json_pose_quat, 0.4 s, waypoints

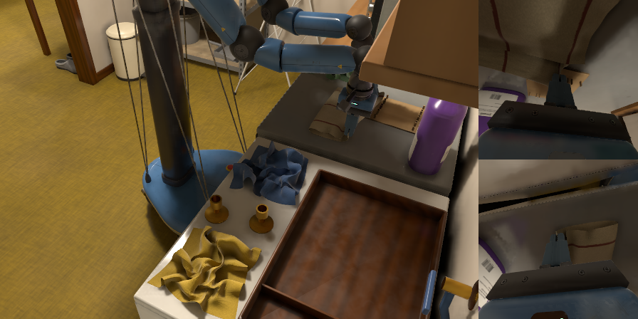R 633 -138 895, 0 0 -100, -100 1 0, 2. L 652 81 901, 41 0 -91, 1 100 0, 2. Base. Camera 757 -1108 1610, -33 66 -67, 89 45 0
{"right": {"position": [0.633, -0.138, 0.895], "rotation": [0.000, -0.704, 0.710, -0.001], "gripper": 0.002}, "left": {"position": [0.652, 0.081, 0.901], "rotation": [0.208, 0.004, 0.978, -0.001], "gripper": 0.002}, "base": [0.000, 0.000, 0.000]}

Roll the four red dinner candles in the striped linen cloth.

{"right": {"position": [0.631, -0.139, 0.898], "rotation": [0.000, -0.704, 0.710, -0.002], "gripper": 0.003}, "left": {"position": [0.648, 0.082, 0.904], "rotation": [0.220, 0.004, 0.975, 0.000], "gripper": 0.003}}
